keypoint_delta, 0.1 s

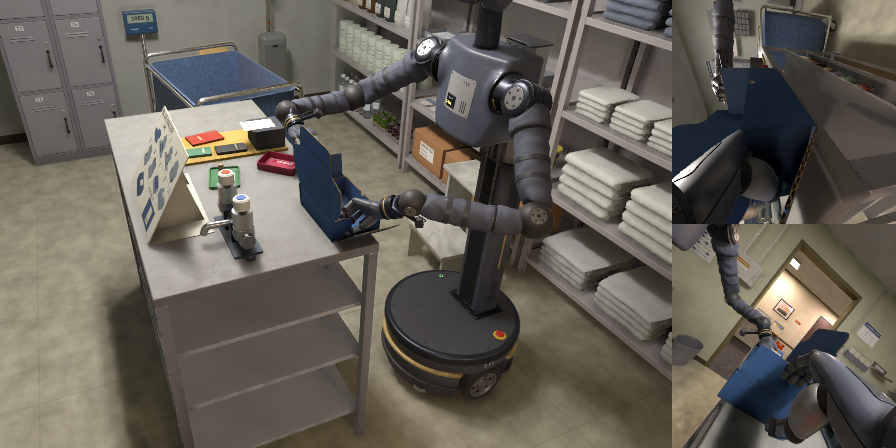R -49 794 1567, 26 80 -55, 34 -60 -72, 57, tips 15 11 125, 21 82 125, 4 83 125, -12 83 122, -28 86 109. L 47 881 1308, -71 66 -24, 40 9 -91, 0, tips 15 -39 123, 20 -52 124, 5 -51 125, -13 -49 122, -27 -50 109. Base. Camera 1748, 1 55 84, 100 -2 0

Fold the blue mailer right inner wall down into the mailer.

R514502467501501502504494497t500500500i500500500m501500500r500500500 L501508500498499499498499499t497472486i499523487m500505498r501504498l503503499 B500500500
